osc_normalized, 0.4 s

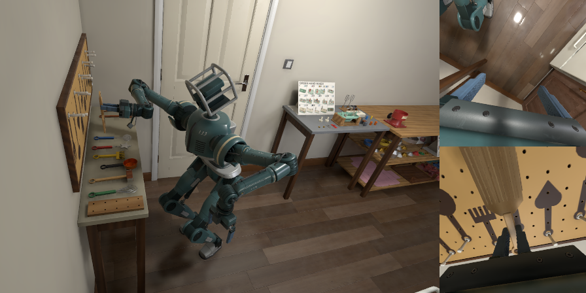R 500 -258 338, 92 -38 14, 38 92 1, 15. L 317 471 57, 0 0 -100, 0 100 0, 110. Base. Camera 908 945 961, -61 -58 -54, -75 64 15

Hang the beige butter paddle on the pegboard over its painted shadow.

[0.134, -0.016, 0.035, -0.023, -0.042, 0.008, 0.98, 0.000, 0.000, 0.000, 0.000, 0.000, 0.000, -1.00, 0.000, 0.000, 0.000]
